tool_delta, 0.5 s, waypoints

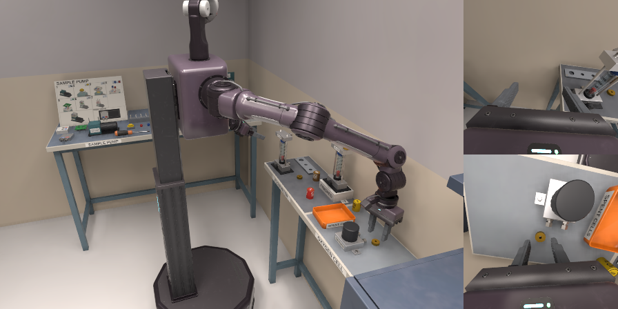R 474 755 864, 0 100 0, -51 -1 86, 42. L 119 679 1535, 82 50 29, 33 0 -94, 92. Base. Camera 805, -1 46 89, 100 2 0

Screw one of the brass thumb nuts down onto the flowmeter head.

R501499533500499500500 L500500500 B500500500
